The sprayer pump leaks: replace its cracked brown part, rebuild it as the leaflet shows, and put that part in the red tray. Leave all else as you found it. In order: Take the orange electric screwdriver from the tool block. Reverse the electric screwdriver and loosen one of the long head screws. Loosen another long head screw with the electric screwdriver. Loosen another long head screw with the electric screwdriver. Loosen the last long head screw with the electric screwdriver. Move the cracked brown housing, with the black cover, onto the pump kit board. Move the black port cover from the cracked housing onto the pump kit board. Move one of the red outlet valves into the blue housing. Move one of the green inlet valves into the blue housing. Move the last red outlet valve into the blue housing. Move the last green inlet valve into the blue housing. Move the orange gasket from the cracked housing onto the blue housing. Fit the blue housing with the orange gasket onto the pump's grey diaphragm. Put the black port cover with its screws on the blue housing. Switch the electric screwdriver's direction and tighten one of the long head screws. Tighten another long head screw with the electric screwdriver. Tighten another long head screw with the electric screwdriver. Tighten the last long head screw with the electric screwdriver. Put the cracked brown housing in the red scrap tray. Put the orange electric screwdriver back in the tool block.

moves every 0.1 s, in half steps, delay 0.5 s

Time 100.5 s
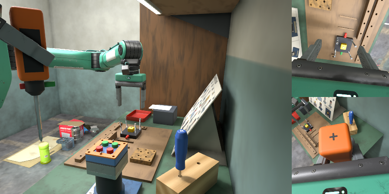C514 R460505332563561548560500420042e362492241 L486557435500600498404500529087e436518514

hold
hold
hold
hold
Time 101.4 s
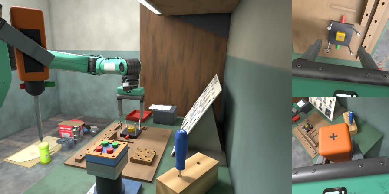C514 R460505332563561547560500420042e362492241 L485573450500600500404500529087e428524524

L496550500
L497544501e501512494
L499534502
L499518502
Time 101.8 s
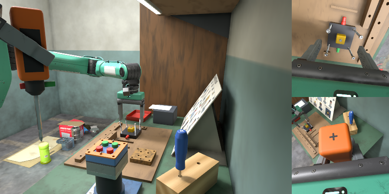C514 R460505332563561547560500420042e362492241 L485579450500600500404500529087e427527524

hold
hold
L497496501501500498460
L497498501501500498460
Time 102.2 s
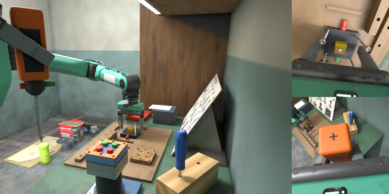C514 R460505333563561547560500420042e362491241 L484591450500600500404500529087e427531523

L497498501500500500460
L499498502500500500490
L499498502500500500490
L497498501500500500490
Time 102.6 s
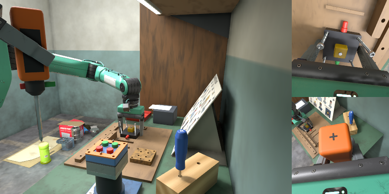C514 R460505332563561547560500420042e362491241 L485593450500600500404500529087e427532523

hold
hold
hold
hold
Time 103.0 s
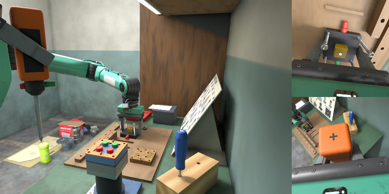C514 R460505332563561547560500420042e362491241 L485593450500600500404500529076e427532523

hold
L499478502
L499458502
L498440499
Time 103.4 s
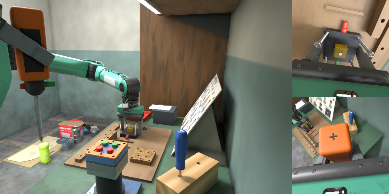C514 R460505332563561547560500420042e362491241 L484593450500600500404500529076e427532523

L498434499
L498432499
L500436496
L503436488
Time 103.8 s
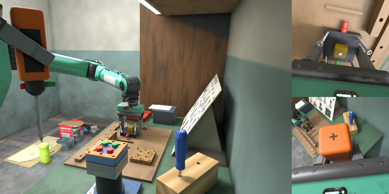C514 R460505333563561547560500420042e362491241 L485590450500600500404500529076e427531523

L505440476
L508454449500498500500
L512470420e547484436
L512482402
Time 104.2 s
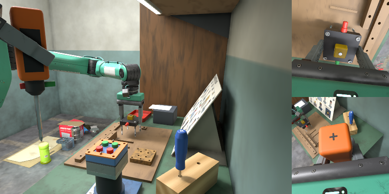C514 R460505333563561547560500420042e362491241 L485577449500600500404500529076e428526524

L511486395
L503480396
L499466401
L494452407
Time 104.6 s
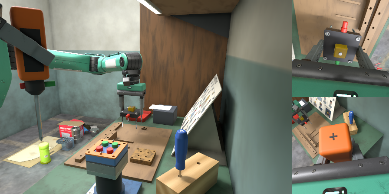C514 R460505333563561547560500420042e362491241 L486566441500600500404500529076e432522519

L491442410
L489438414e525462421
L488434415e520454423
L485432416498498499500e516438426
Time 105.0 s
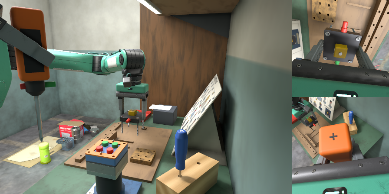C514 R460505332563561547560500420042e362491241 L488562418500600501404499529076e442521501

L483434417e511440424
L480442414e507456413
L478452409e503468407
L477470406
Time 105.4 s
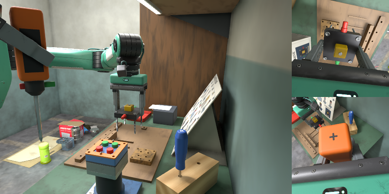C514 R460505332563561548560500420042e362492241 L487550398500600501404500529076e449515484

L479488407
L479510420
L483522437
L485526456
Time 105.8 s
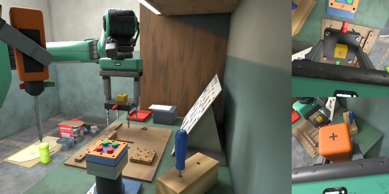C514 R460505332563561547560500420042e362492241 L483538379500600500404500528076e451503467

L489522471
L493512486
hold
hold
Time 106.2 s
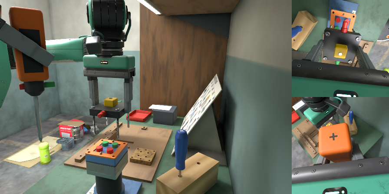C514 R460505332563561548560500420042e362491241 L479537360500600500404500528076e450501448

hold
L498510504
L498526504
L498538505e501516503
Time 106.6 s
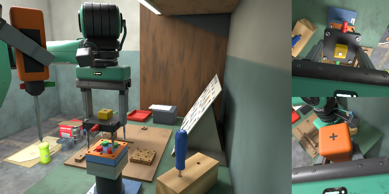C514 R460505332563561548560500420042e362491241 L478541354500600500404500528076e449503441

L498544505
L498544504
L498540504
L497522501
hold
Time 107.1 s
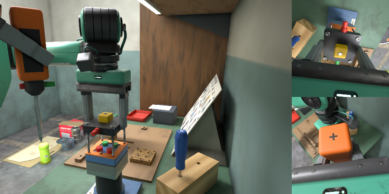C514 R460505332563561548560500420042e362491241 L478544354500600500404500528076e449505442

hold
hold
hold
L501496503
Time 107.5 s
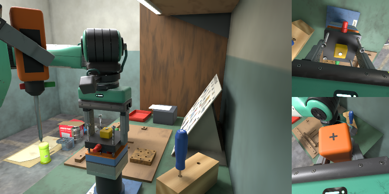C514 R460505332563561547560500420042e362491241 L478554354500600500404500528076e449510443

hold
L500496504
L498496505
L495496506
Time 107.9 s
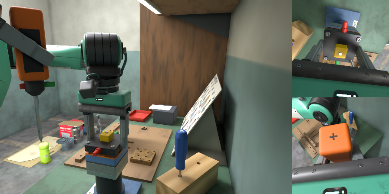C514 R460505332563561548560500420042e362491241 L478555354500600500404500528076e449510443

L492498503
L495498498
L498496495
L501496498
